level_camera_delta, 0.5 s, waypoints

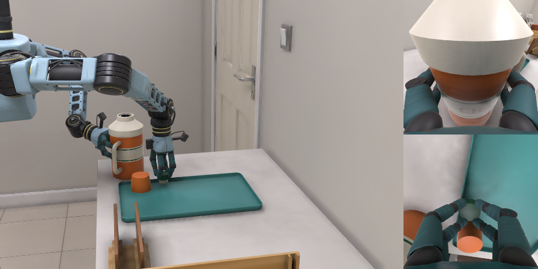R -128 614 1463, 0 100 0, 43 0 -90, 13, tips 21 -15 129, 19 14 130, -19 10 129, -19 -13 129. L -268 566 1574, 86 21 -47, -48 0 -88, 105, tips 18 61 131, 19 -61 131, -19 -60 132, -19 60 131. Base. Camera 663, 0 31 95, 100 0 0

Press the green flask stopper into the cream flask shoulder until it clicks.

R500405499500461500488t498527485i500459469m500463472r500538472 L500500500500500500485t500469503i501548500m501550499r501452500 B500500500
